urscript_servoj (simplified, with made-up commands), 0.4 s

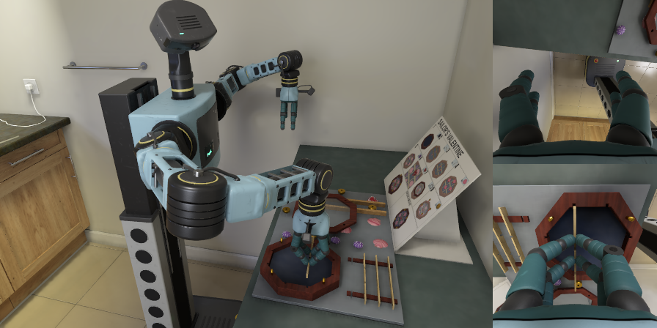R joints 105 59 -114 120 -89 77 64, 413 -221 80, 1 0 -100, -100 9 -1, 0, tips 19 -6 130, 19 7 131, -19 7 131, -19 -7 131. L joints 117 95 -94 130 -77 109 -53, 319 360 221, 0 0 -100, 0 -100 0, 112, tips 19 66 131, 19 -66 131, -19 -66 131, -19 66 131. Torso joints 690. Base. Camera 403 -894 662, -18 88 -44, 98 18 -4
right: servoj([1.8313, 1.0372, -1.9844, 2.0882, -1.5595, 1.3354, 1.1165])
right: rq_move(255)
right: set_thumb([0.019, -0.006, 0.130])
right: set_index([0.019, 0.007, 0.131])
right: set_middle([-0.019, 0.007, 0.131])
right: set_ring([-0.019, -0.007, 0.131])
left: servoj([2.0362, 1.6631, -1.6360, 2.2762, -1.3358, 1.8996, -0.9168])
left: rq_move(0)
left: set_thumb([0.019, 0.066, 0.131])
left: set_index([0.019, -0.066, 0.131])
left: set_middle([-0.019, -0.066, 0.131])
left: set_ring([-0.019, 0.066, 0.131])
set_torso([0.690])
set_base([0.000, 0.000, 0.0000])

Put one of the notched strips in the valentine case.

right: servoj([1.7937, 1.1221, -2.0216, 2.2673, -1.6562, 1.3174, 1.2266])
right: set_thumb([0.019, 0.005, 0.125])
right: set_index([0.019, -0.012, 0.121])
right: set_middle([-0.019, -0.011, 0.121])
right: set_ring([-0.019, 0.011, 0.121])
left: servoj([2.0354, 1.6614, -1.6367, 2.2751, -1.3375, 1.8985, -0.9169])
set_base([0.000, 0.000, 0.0001])
